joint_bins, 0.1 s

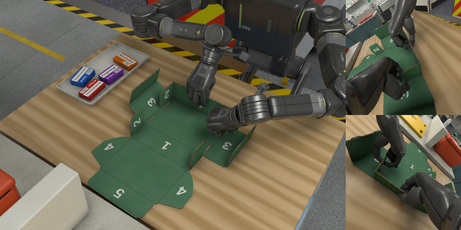R joints 95 19 -78 111 57 -99 84, 475 4 53, -7 0 -100, 100 2 -7, 0, tips 15 41 124, 21 55 125, 4 55 125, -13 53 121, -28 53 109. L joints 88 33 -69 74 111 -83 -44, 540 109 31, -19 -2 -98, -6 100 -1, 0, tips 22 -37 106, 19 -51 107, 6 -45 61, -10 -43 56, -22 -42 51. Torso joints 190. Base. Camera 1329 466 953, -58 -40 -71, -56 83 0

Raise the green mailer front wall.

128 128 128 126 127 130 126 0 129 131 125 128 127 127 128 128 128 128 128 128 128 128 128 128 128 128 127 128 128 128 0 128 128 128 128 128 128 128 128 128 128 128 128 128 128 128 128 128 128 128
